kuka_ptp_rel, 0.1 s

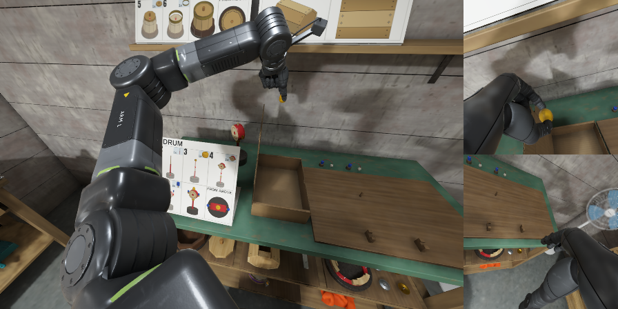R joints 84 54 -61 128 66 -98 66, 418 -194 278, 0 0 -100, 100 0 0, 96, tips 15 -12 123, 21 106 124, 4 106 125, -13 107 122, -28 104 102. L joints 129 58 -105 96 71 -83 90, 551 366 410, 32 -17 -93, -66 -75 -9, 10, tips 15 -28 124, 16 -61 125, 7 -44 65, -10 -42 58, -22 -41 53. Torso joints 319. Base. Head 48 38. Camera 59 67 602, 51 58 -63, 74 -67 -2

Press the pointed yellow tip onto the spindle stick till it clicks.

L: GRIP(0.0)
L: SET_ring({ring_x 0.1, ring_y -1.1, ring_z -0.9})
SET_base({forward -9.7, left 5.7, turn_left 1.77})
